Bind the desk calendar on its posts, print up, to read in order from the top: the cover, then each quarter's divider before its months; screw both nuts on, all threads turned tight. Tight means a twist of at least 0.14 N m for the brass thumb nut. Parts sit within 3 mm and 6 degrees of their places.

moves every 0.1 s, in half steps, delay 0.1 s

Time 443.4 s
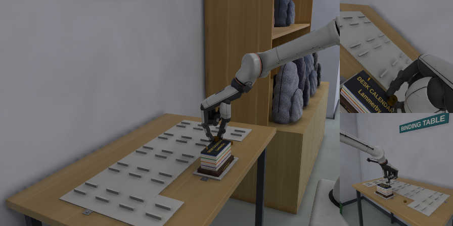C517 R536611525500600500405500530000t507553676i536580679m509563600r486558589l470557580e646513459

Rt511504498i493495497
Rt511505498i493494498
Rt511506498i494493498
Rt510507498i495493498
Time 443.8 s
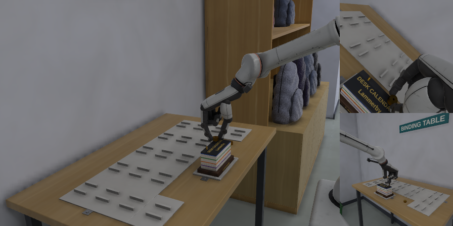C517 R536611525500600500405500530004t514548676i528584679m509563600r486558589l470557580e646513459

hold
Rt503498500i498502500
Rt502495500i500505500
Rt499496500i502504500
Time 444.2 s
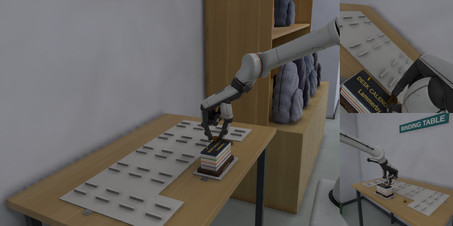C517 R536611525500600500405500530007t520546677i522586679m509563600r486558589l470557580e646513459

Rt492498500i507502500
Rt486504500i512497500
Rt484508500i514493500
Rt489509499i510492499
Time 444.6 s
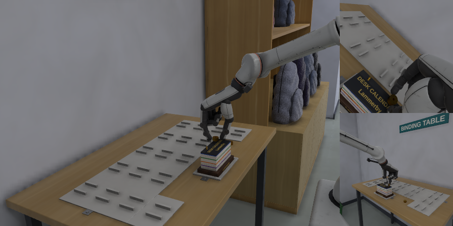C517 R536611525500600500405500530012t513543677i529589679m509563600r486558589l470557580e646513459

Rt497509499i503492499
Rt505509499i497491498
Rt508509499i495490498
Rt508505500i496494498
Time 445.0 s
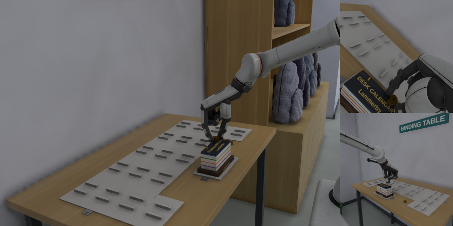C517 R536611525500600500405500530000t505554676i538580678m509563600r486558589l470557580e646513459

Rt508504500i496495498
Rt509503500i496495498
Rt510503499i495495498
Rt511503499i494495498
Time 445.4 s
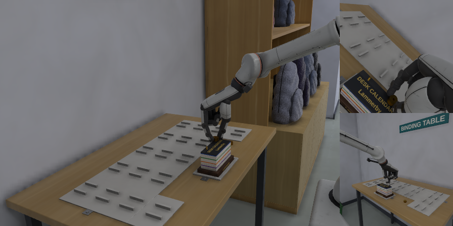C517 R536611525500600500405500530000t507553676i535581679m509563600r486558589l470557580e646513459

Rt512504498i493495497
Rt512506498i493494497
Rt512507498i494493497
hold
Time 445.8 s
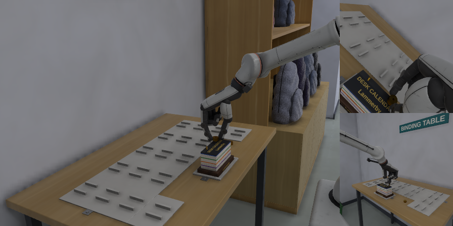C517 R536611525500600500405500530005t514548677i527585679m509563600r486558589l470557580e646513459

Rt504499500i498500500
Rt501496499i499504500
R500500498t500495500i500504500
Rt495497500i504502500
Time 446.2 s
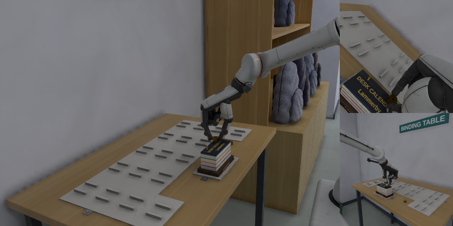C517 R536611525500600500405500530008t520545677i523587679m509563600r486558589l470557580e646513459

Rt489501500i511499500
Rt485506500i515494500
Rt487509500i513492500
Rt494509499i506492499
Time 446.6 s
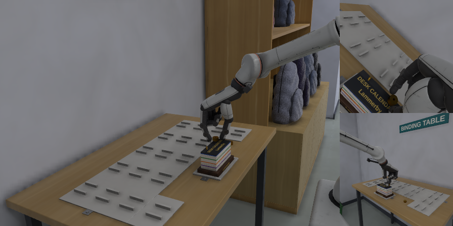C517 R536611525500600500405500530010t510544677i533588679m509563600r486558589l470557580e646513459

Rt502509499i498491498
Rt507510499i495491498
Rt508506500i495493499
Rt507504500i496495499
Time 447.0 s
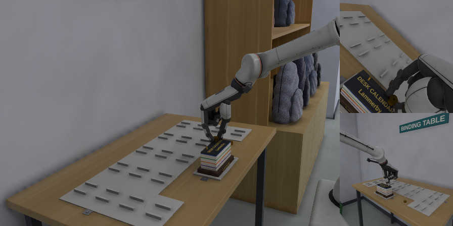C517 R536611525500600500405500530000t506554676i537578678m509563600r486558589l470557580e646513459

Rt508504499i496496498
Rt509504499i495496498
R502500500t510504498i494496497
Rt511504498i494496497
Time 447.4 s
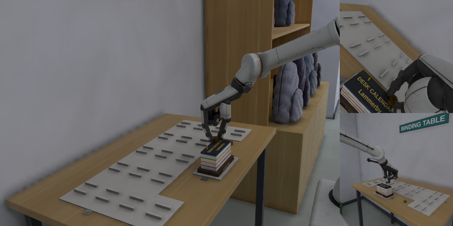C517 R536611525500600500405500530000t508552676i534581679m509563600r486558589l470557580e646513459

Rt511505498i493495497
Rt511506498i494493498
Rt510508498i495492498
Rt505499500i497500500
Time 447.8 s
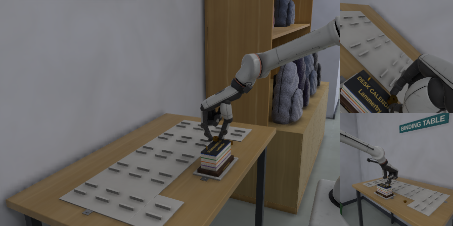C517 R536611525500600500405500530005t516547677i525585679m509563600r486558589l470557580e645513459

Rt503497500i499503500
Rt501496499i500504499
Rt498497499i503503499
Rt491499500i508501500
